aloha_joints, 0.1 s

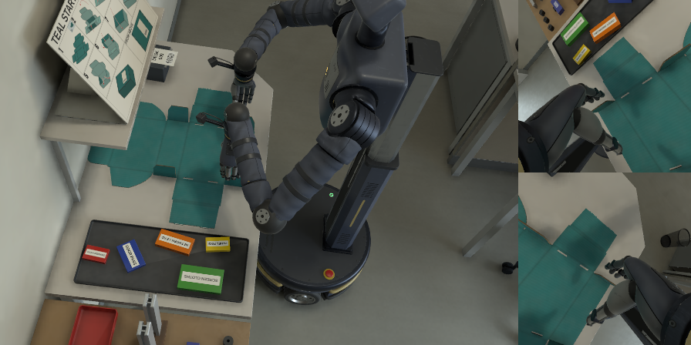R joints 46 32 -68 119 54 -107 166, 388 -77 134, 0 53 -85, 0 -85 -53, 96, tips 16 -11 123, 21 105 124, 4 103 126, -13 99 123, -29 99 105. L joints 36 34 -57 121 47 -115 156, 388 127 127, 0 -47 -88, 0 -88 47, 96, tips 15 12 123, 21 -104 125, 4 -106 126, -13 -107 122, -27 -102 103. Torso joints 774. Base. Camera 329 1092 1531, -3 -55 -83, -99 -10 10
[0.621, 0.600, -0.993, 2.112, 0.815, -2.009, 2.722, 1.00, 0.015, 0.012, 0.123, 0.021, -0.104, 0.125, 0.004, -0.106, 0.126, -0.013, -0.107, 0.122, -0.027, -0.102, 0.103, 0.800, 0.557, -1.195, 2.079, 0.945, -1.875, 2.890, 1.00, 0.016, -0.011, 0.123, 0.021, 0.105, 0.124, 0.004, 0.103, 0.126, -0.013, 0.099, 0.123, -0.029, 0.099, 0.105, 0.774, 0.000, 0.000, 0.000]

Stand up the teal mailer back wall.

[0.621, 0.600, -0.993, 2.112, 0.815, -2.009, 2.722, 1.00, 0.015, 0.012, 0.123, 0.021, -0.106, 0.124, 0.004, -0.106, 0.126, -0.013, -0.107, 0.122, -0.028, -0.104, 0.102, 0.800, 0.557, -1.195, 2.079, 0.945, -1.875, 2.890, 1.00, 0.015, -0.012, 0.123, 0.021, 0.105, 0.125, 0.004, 0.107, 0.125, -0.013, 0.107, 0.122, -0.027, 0.102, 0.103, 0.774, 0.000, 0.000, 0.000]
